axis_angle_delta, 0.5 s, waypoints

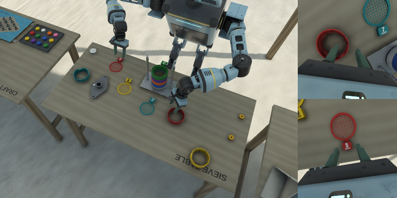R 388 -395 59, 26 -1 -97, 2 -100 1, 53. L 621 106 56, 18 -18 -97, -70 -72 0, 53. Base. Camera 1297 247 1241, -48 -22 -85, -42 91 1

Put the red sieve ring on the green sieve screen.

right position: 0.0 0.0 0.0
left position: 0.0 0.0 -3.2; rotation: -0.05 -0.02 1.00 0.5
